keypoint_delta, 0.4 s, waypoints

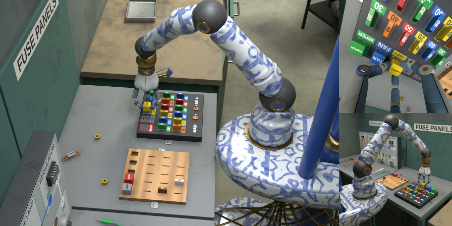R -70 1148 1302, 0 100 -3, -7 -3 -100, 25, tips 0 -19 145, 19 10 146, -19 10 146. Base. Camera 1212, 1 68 74, 100 -1 0

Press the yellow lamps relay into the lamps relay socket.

R500503500499501486501501515t500512494i480492490m519493491 B500500500
